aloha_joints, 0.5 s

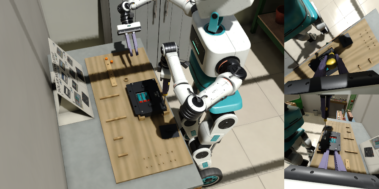R joints 76 68 -74 102 -49 71 -67, 426 -178 1048, -6 76 -64, 100 8 0, 20. L joints 102 37 -81 125 -72 98 -114, 324 118 1065, 0 0 -100, 40 92 0, 33. Torso joints 393. Base. Camera 665 1165 2312, -13 -63 -76, -98 20 0
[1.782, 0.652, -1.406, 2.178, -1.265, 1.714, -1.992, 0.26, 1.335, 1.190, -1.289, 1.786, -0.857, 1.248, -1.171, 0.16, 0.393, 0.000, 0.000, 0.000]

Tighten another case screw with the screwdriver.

[1.810, 0.654, -1.418, 2.169, -1.242, 1.707, -1.699, 0.00, 1.335, 1.191, -1.288, 1.786, -0.857, 1.248, -1.171, 0.16, 0.393, 0.000, 0.000, 0.000]
